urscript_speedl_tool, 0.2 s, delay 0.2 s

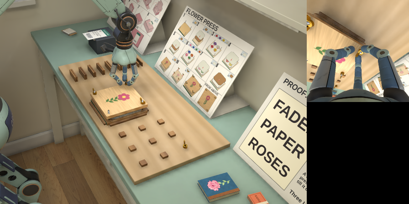R -89 750 1157, -1 100 0, 85 1 52, 21, tips 0 -18 146, 16 9 147, -16 11 147. Base. Camera 1632, 2 59 81, 100 -3 0

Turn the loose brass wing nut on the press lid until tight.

speedl(in_tool([0.018, 0.007, 0.000, 0.02, -0.01, 2.21]), a=5)
rq_move(221)
set_thumb([0.000, 0.000, 0.000])
set_index([0.000, 0.000, 0.000])
set_middle([0.000, 0.000, 0.000])
set_base([0.000, 0.000, 0.00])
